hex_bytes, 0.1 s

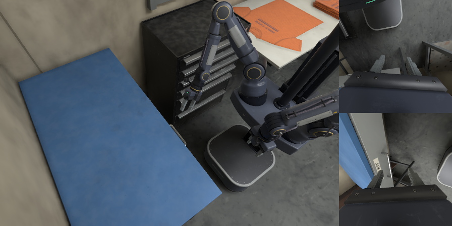R 124 984 688, -35 80 -49, 68 57 46, 70. L 416 865 386, 1 100 0, 33 0 -94, 61. Base. Camera 1836, 2 83 55, 100 -2 0

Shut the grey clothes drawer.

done
